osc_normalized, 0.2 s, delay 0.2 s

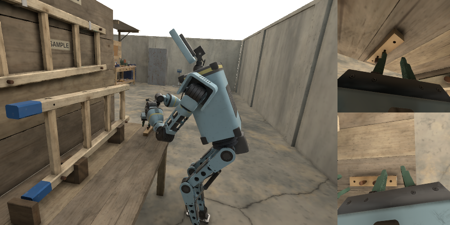R 570 -204 101, 42 17 -89, 34 -94 -2, 38. L 508 -41 88, 35 -32 -88, 77 64 8, 38. Base. Camera -149 1295 620, 32 -91 -27, -94 -34 6

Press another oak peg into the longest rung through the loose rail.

[-0.006, -0.007, 0.002, 0.020, 0.005, -0.010, 0.30, -0.007, -0.033, 0.005, 0.013, 0.031, 0.010, 0.30, 0.000, 0.000, 0.000]
